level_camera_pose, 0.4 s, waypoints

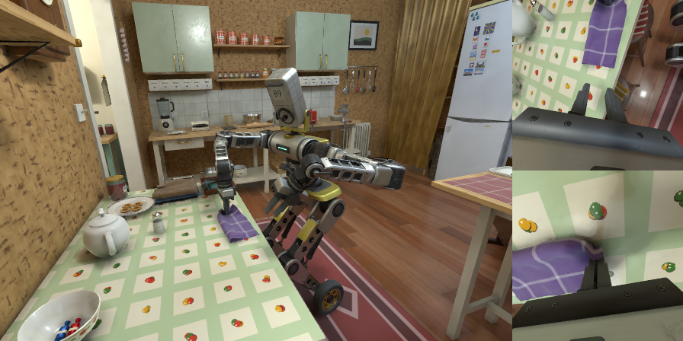R -147 504 968, 1 100 -4, -36 4 93, 2. L 41 387 739, -58 80 18, 80 50 34, 29. Base. Camera 1268, -1 31 95, 100 4 0
R463626492501600496464504593002 L510597435442580518580550534029 B500500500

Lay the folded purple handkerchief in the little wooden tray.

R463620493503599490465510593000
